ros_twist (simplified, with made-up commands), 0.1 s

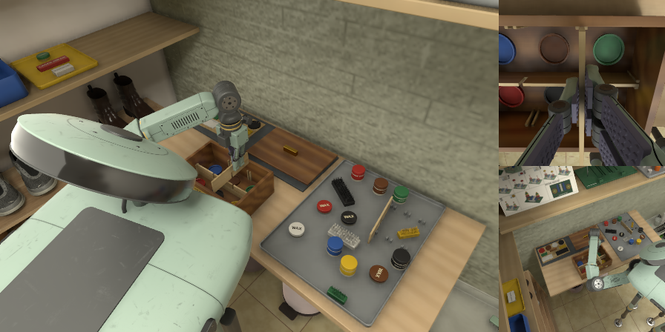R 586 70 137, 0 0 -100, -27 -96 0, 4. Base. Camera -90 -350 864, 64 35 -69, 41 -91 -8

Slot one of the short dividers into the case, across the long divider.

twist: {linear: {x: -0.001, y: 0.001, z: -0.026}, angular: {x: 0.00, y: 0.00, z: 0.00}}
gripper: {position: 0.000}
cmd_vel: {linear: {x: 0.000, y: 0.000}, angular: {z: 0.00}}
